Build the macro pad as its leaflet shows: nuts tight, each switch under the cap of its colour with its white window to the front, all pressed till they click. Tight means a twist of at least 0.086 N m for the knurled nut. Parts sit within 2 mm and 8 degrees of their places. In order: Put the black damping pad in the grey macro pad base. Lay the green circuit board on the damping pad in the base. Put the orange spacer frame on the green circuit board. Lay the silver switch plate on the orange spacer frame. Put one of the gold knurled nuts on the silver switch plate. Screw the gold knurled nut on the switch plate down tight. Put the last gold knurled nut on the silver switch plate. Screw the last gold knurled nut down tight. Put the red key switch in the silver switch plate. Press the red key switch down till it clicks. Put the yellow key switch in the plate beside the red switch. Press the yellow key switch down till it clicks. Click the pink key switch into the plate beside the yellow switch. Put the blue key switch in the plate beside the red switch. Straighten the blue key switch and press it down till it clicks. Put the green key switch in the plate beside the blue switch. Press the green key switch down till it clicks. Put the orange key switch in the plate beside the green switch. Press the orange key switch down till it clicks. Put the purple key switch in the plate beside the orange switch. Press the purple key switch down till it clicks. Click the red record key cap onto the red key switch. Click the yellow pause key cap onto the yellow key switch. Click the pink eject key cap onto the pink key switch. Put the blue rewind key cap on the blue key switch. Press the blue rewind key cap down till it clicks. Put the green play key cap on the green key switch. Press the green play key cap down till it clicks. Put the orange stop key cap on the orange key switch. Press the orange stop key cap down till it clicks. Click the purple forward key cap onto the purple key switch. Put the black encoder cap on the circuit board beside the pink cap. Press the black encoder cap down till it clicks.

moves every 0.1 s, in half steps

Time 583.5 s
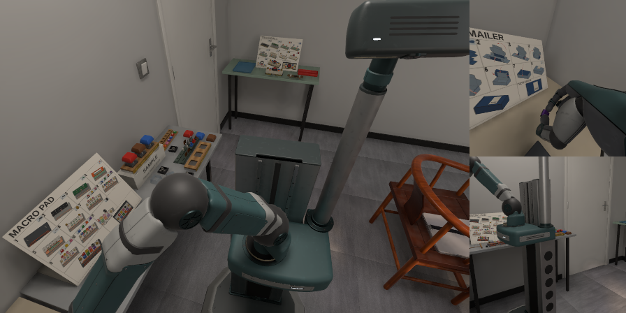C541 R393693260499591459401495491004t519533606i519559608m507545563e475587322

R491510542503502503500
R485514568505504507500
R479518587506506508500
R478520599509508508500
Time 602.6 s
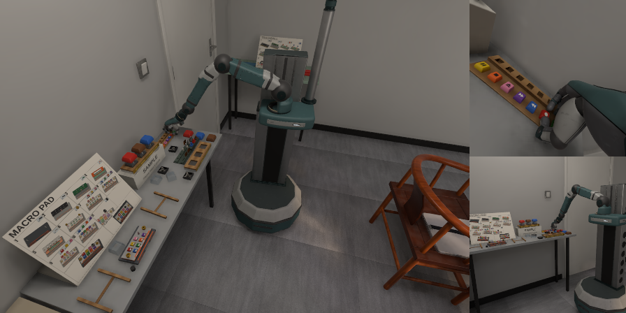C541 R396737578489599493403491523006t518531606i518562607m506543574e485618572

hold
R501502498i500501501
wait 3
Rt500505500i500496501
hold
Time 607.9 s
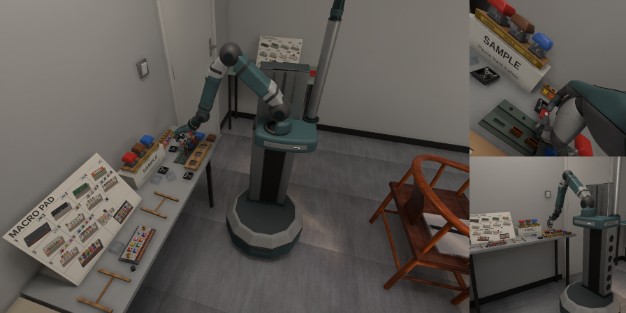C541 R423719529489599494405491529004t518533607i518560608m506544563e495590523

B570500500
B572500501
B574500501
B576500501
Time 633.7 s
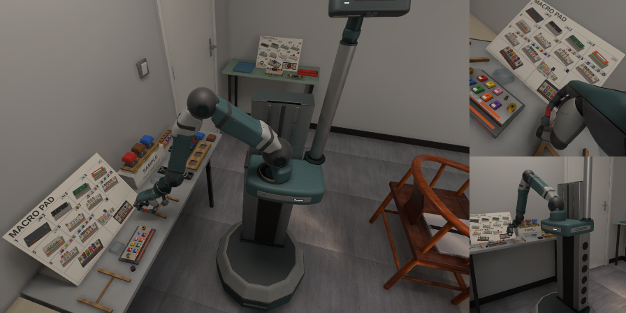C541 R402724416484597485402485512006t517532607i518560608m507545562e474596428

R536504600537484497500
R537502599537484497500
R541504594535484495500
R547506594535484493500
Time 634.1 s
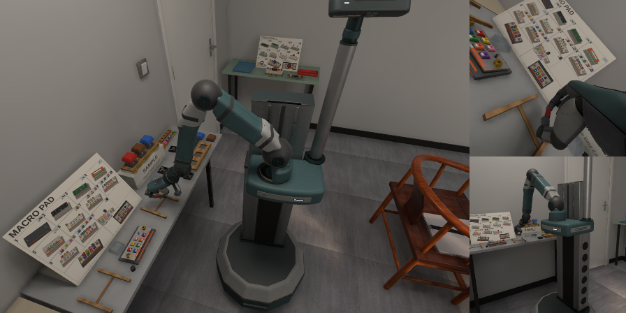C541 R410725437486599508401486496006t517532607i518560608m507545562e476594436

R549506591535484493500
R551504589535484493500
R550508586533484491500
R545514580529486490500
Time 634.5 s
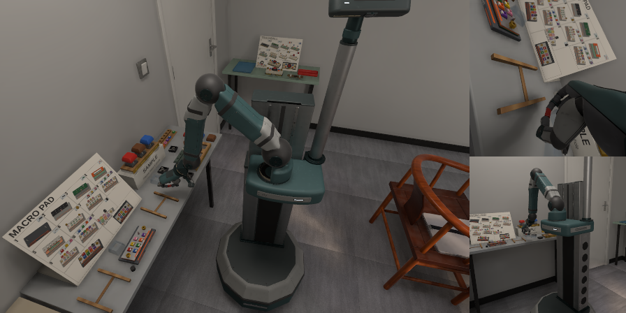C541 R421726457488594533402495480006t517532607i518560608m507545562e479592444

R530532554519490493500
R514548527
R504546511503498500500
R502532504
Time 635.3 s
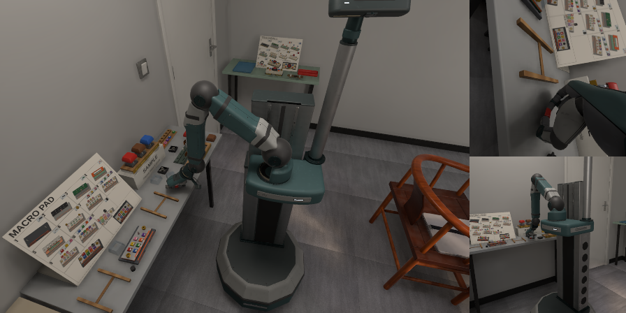C541 R425737465490591541403500476006t517532607i518560608m507545562e473601450

hold
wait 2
Rt500502499i501497499
Rt500499500i500499500
Rt500498500i500502500
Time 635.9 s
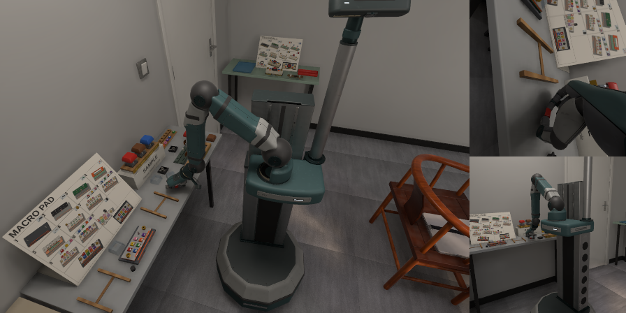C541 R425737465490591541403500476006t517532607i518561608m507545562e473601450

Rt500495500i499504500
Ri500505499
Rt500498500m500500501
Ri500502500m500499505
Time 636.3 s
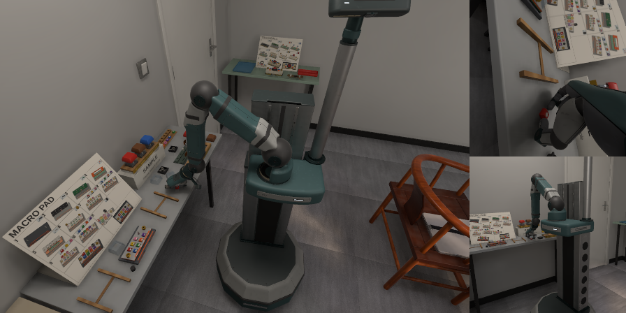C541 R425737465490591541403500476013t517527607i518565608m507545562e473601450

Rm500499506
Rm500500506
Rm500500506
Rm500499505
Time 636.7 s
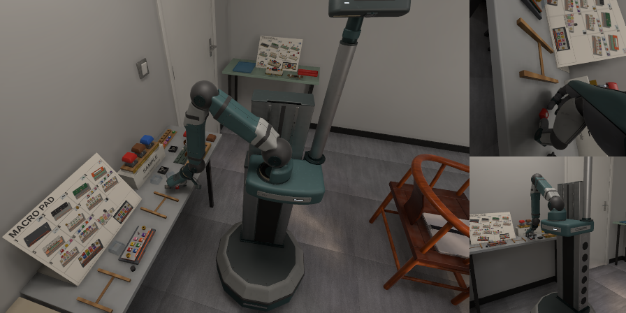C541 R425737465490591541403500476013t517527607i518566608m507545570e473601450

Rm500499504
R500492500
R500476500
R500462500m500500501
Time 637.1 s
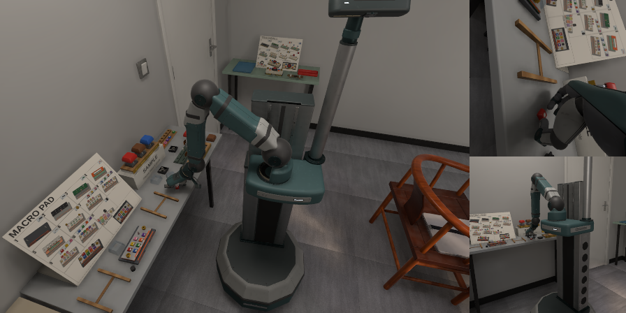C541 R425735465490591541403500476012t517527607i518566608m507544574e474599449

R500456500
R500456500
R500460500
R500472500
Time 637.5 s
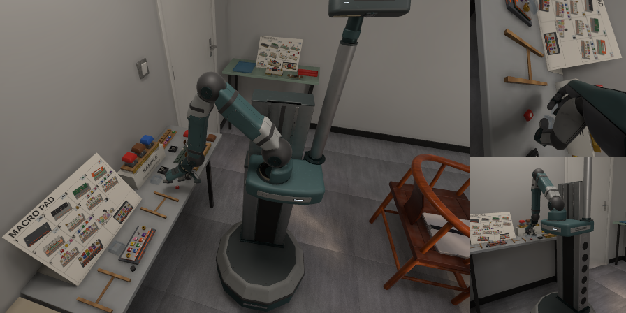C541 R425726465490591541403500476012t517527607i518566608m507544574e480592448

hold
hold
hold
hold
hold
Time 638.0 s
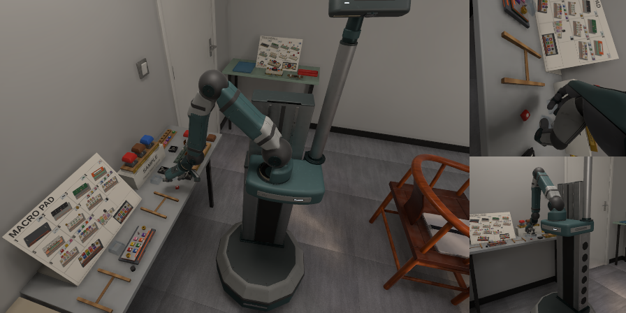C541 R425725465490591541403500476012t517527607i518566608m507544574e481591447

hold
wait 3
R498500480496500502500t500502499i500498499
R493500458490500502500t500504498i500496498m500500498
R487502432486500501500t500501499i500499499m499500500
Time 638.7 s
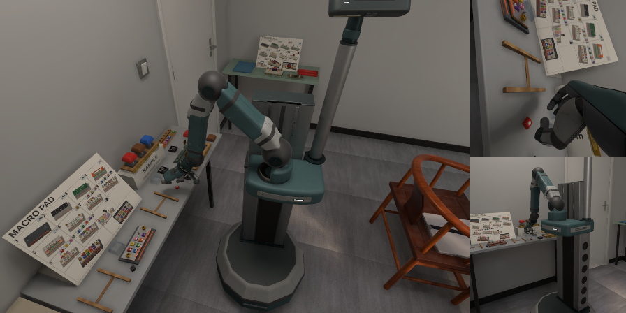C541 R424725459489592537403498476009t517530606i518564607m507544573e481591446

R482504415482502500500t500503499i500498499m500500499
R483504402477502499500t500503499i500497499m500500497
R481504395477502499500
R480504392477502499500t500499501i500500501m500500502
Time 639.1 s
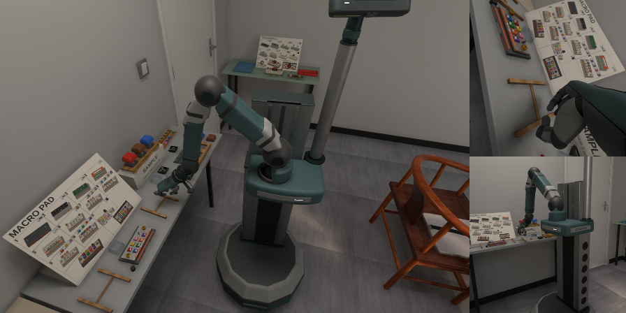C541 R421726442490596525403495477005t517532605i518562606m506543571e479591437

R482504391476502498500m500500502
R482502391476502498500t500498502m500500502
R480504392477504496500m500500501
R481504398478504495500
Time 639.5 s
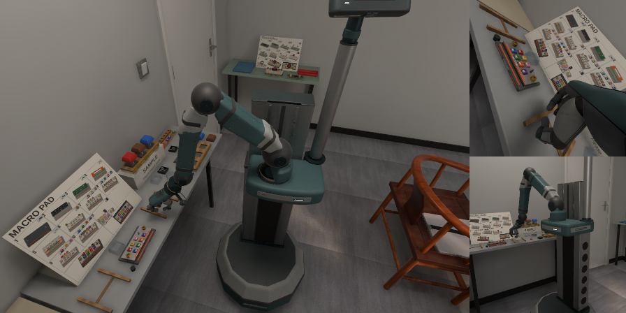C541 R416727417493599507402494481007t517531607i518563607m506543573e477593427

R485504406481504495500
R488502424484502497500
R491502445488502498500
R496502471
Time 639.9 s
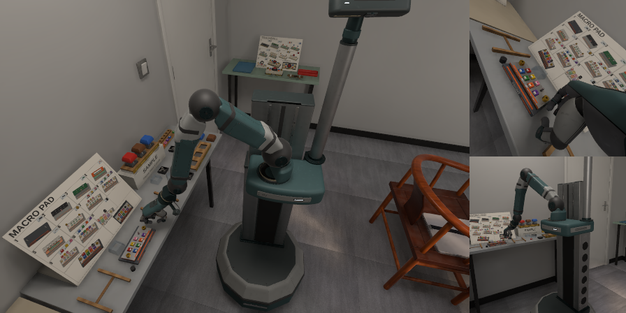C541 R414727404495600498402495483007t517531607i518563607m506543574e476594420

R500500487
hold
hold
hold
B497500500
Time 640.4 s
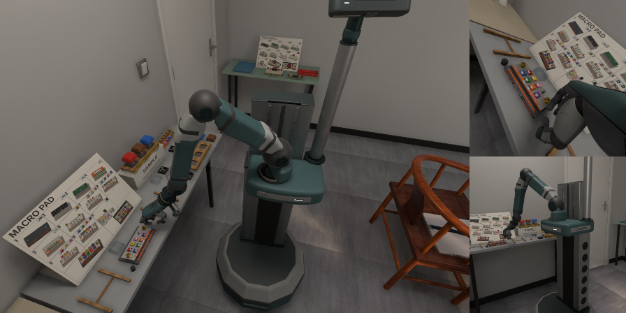C541 R414727403495600497402495483007t517531607i518563607m506543574e476595419

B488500500
B475500500
B462500500
B451500500
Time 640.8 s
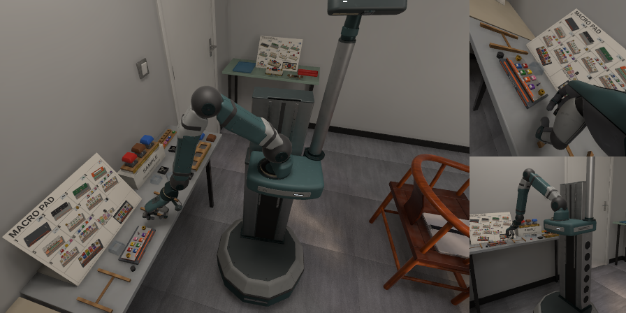C541 R415728409495600497402495483007t517531607i518563607m506543574e478595428

B443500501
B437500501
B434500501
B433500501
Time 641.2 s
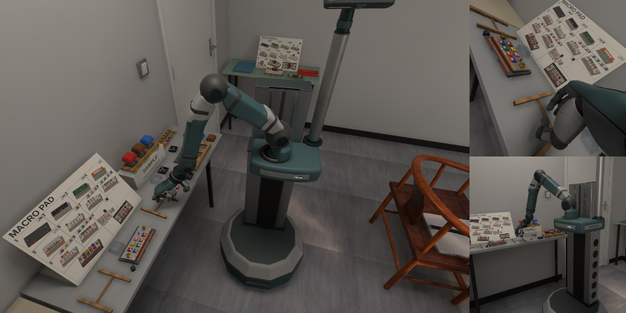C541 R419727433495600497402495483007t517531607i518563607m506543574e482595453

B436500501
B442500500
B450500500
B461500500
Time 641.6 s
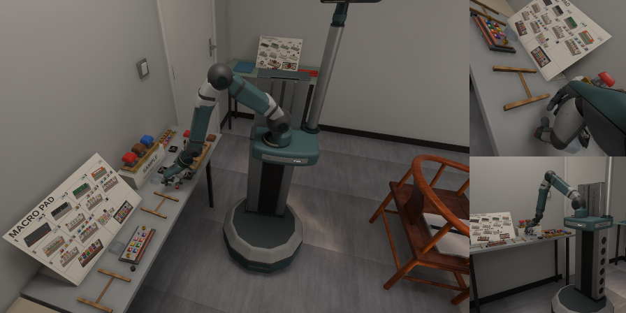C541 R424727460495600497402495483007t517531607i518563607m506543574e486595477

B473500500
B487500500
hold
hold
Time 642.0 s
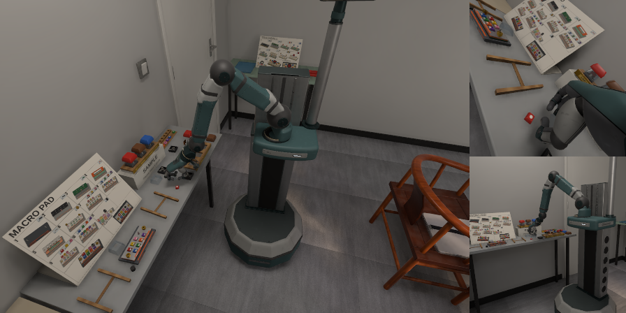C541 R425727467495600497402495483007t517531607i518563607m506543574e487595484

hold
hold
R500512500
R498524499
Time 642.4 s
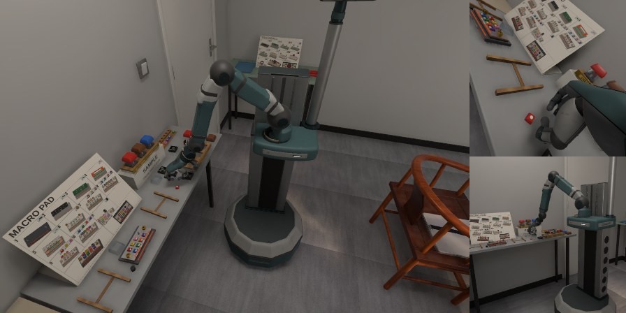C541 R425728467495600497402495483007t517531607i518563607m506543574e487595483

R498528499
R500524500
hold
R500504500
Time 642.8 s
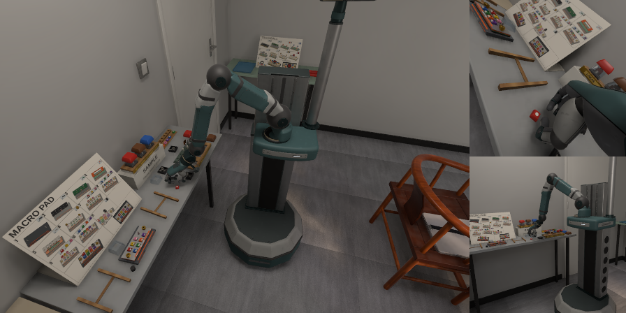C541 R425733467495600497402495483007t517531607i518563607m506543574e484599483

hold
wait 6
R501504496496504499500
R503508490493506499500
R503514487491508498500
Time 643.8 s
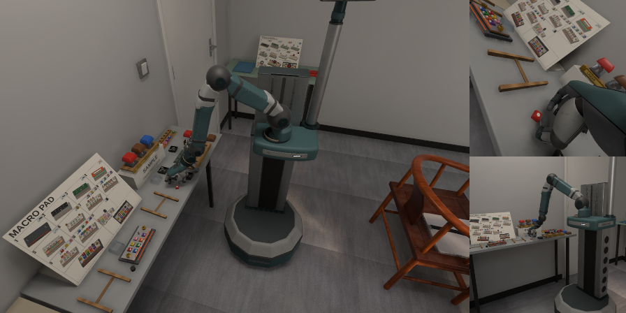C541 R425734466495600495401495485007t517530607i518563607m506543574e484600482

R503516487493508499500
R502518491
R501516496
R501510498500500500500
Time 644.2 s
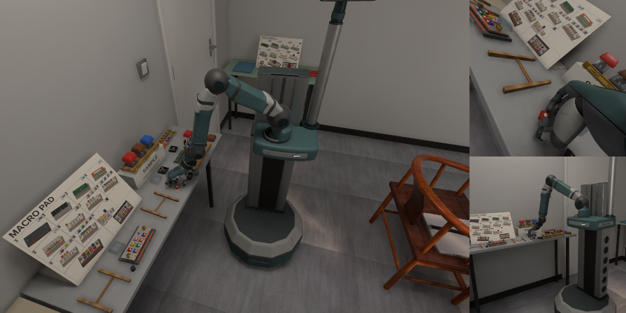C541 R425737464496600491401495489007t517531607i518563607m506543574e482602481

hold
hold
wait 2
Rt500505500i500495501
hold
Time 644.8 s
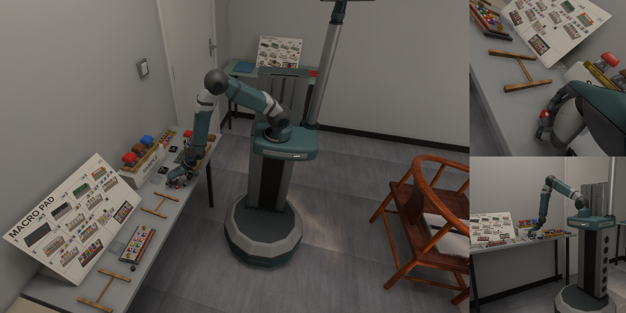C541 R426738464496600491401495489007t517531607i518563608m506543574e481603481

hold
Rt500500499i500498499
Rt501503497i501496497m500500499
Rt501506496i502493496m500500497
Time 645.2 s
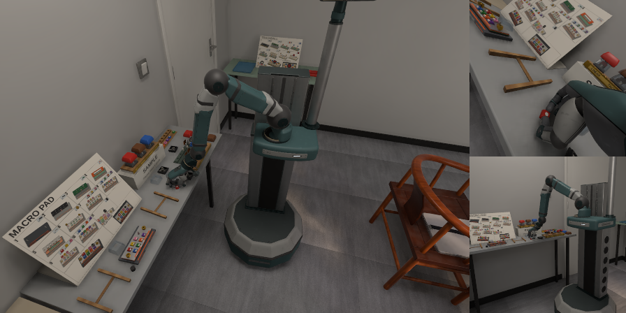C541 R426738464496600491401495489004t518532607i518560608m506543573e481603481

R500494500t501507496i502493496
R500484500t500508496i501492496m500500497
R500470500m500500497
R500456500m500500497
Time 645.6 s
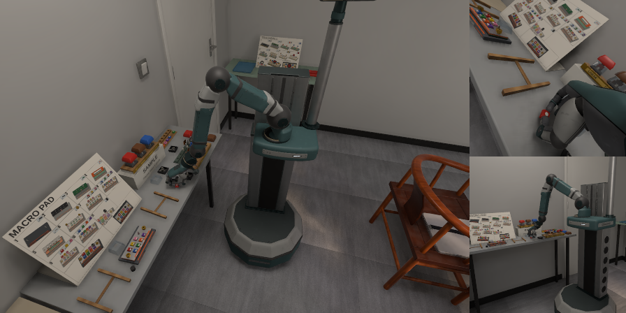C541 R426733464496600491401495489004t518532607i518560608m507543569e483600481

R500454500m500500497
R500460500
R500474500m500500497
R500488500
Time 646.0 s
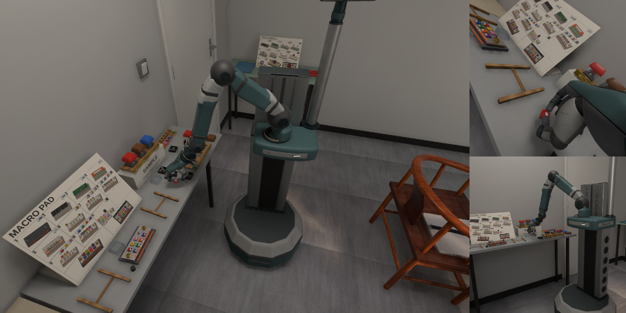C541 R426727464496600491401495489004t518532607i518560608m507543567e488594483

hold
Rm500501498
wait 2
R495500519500506500500
R488498539500510500500
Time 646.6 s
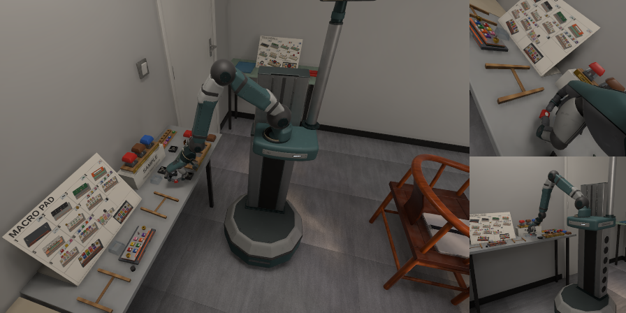C541 R425726465496600491401495490005t518532607i518560608m507544564e488594483

R483496564497516500500
R479496581497522500500
R474496596497524500500
R473496600498524499500
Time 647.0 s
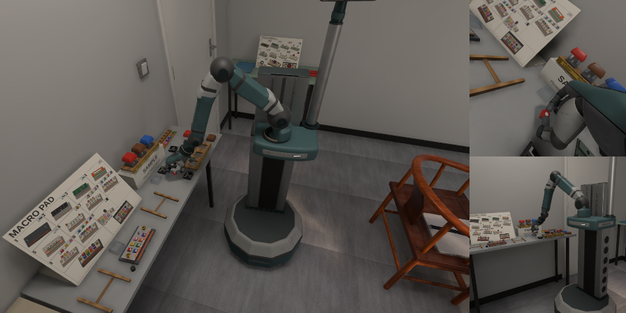C541 R422726478495599490400495502005t518532607i518560608m507544564e487594491

R476496597500522500500
R478496589499520502500
R482498571499516502500
R489498551500512500500
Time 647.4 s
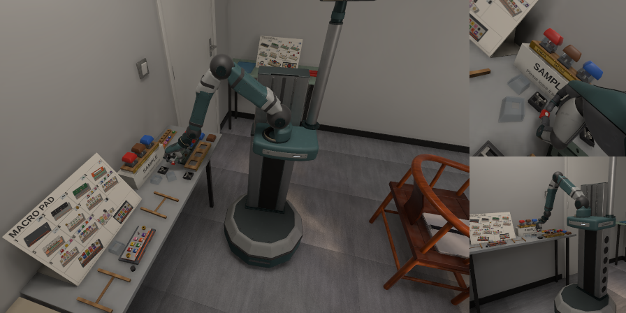C541 R416725497493599490402495519005t518532607i518560608m507544564e486595499

R494498529500506500500
hold
hold
hold
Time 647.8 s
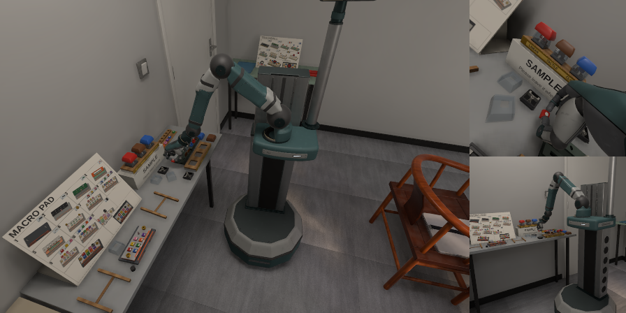C541 R416725501493599490402495521005t518532607i518560608m507544564e486595501

hold
B502500500
B507500500
R500500500 B516500500
B526500500
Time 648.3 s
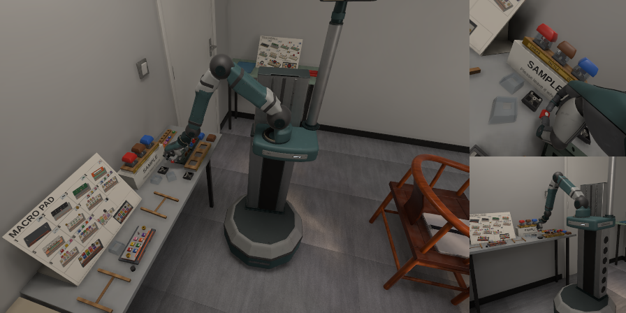C541 R415725498492599490402495521005t518532607i518560608m507544564e486595498

B534500501
B542500501
B549500501
B556500500
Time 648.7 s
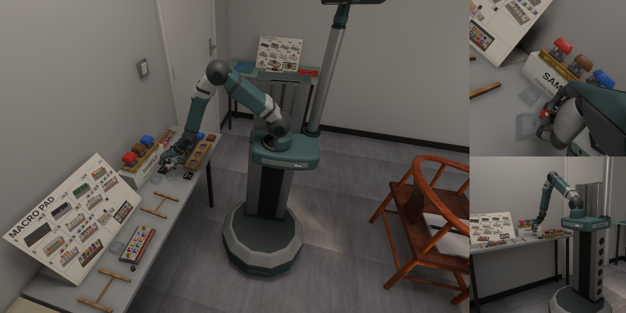C541 R413725482492599490402495521005t518532607i518560608m507544564e483595482

B561500500
B566500500
B570500501
B572500501
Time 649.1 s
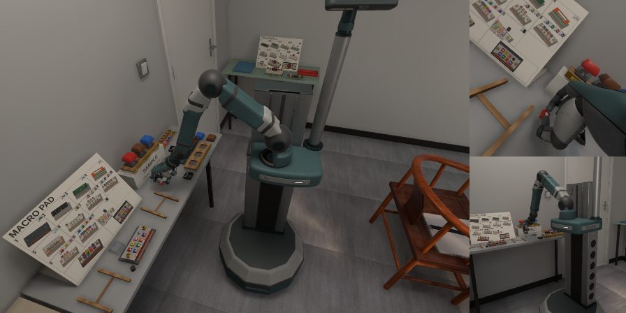C541 R408725455492599490402495521005t518532607i518560608m507544564e479595455

B573500501
B574500501
B574500501
B572500500
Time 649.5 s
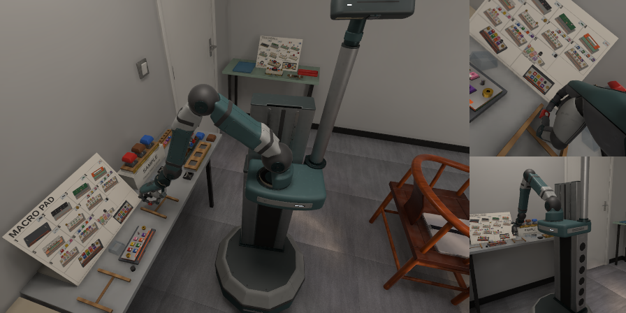C541 R403725425493599490402495521005t518532607i518560608m507544564e474595425

B568500500
B564500500
B559500501
B553500501
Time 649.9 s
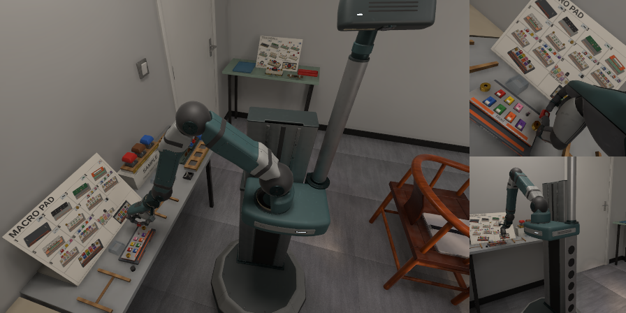C541 R399725398493599490402495521005t518532607i518560608m507544564e470595398

B547500501
B539500500
B531500500
B522500500
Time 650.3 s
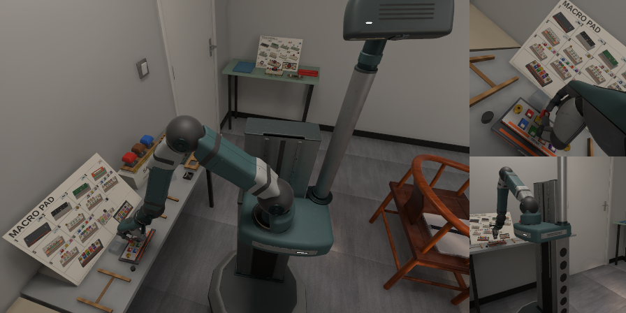C541 R396725381493599490402495521005t518532607i518560608m507544564e467595381

B513500500
hold
hold
hold
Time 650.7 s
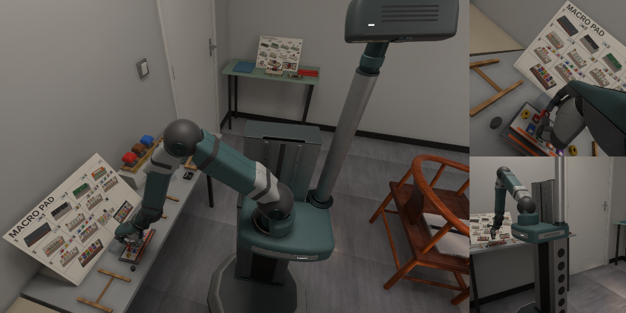C541 R396725378493599490402495521005t518532607i518560608m507544564e466595378

hold
R497514495
R494524492497500500500
R494520492
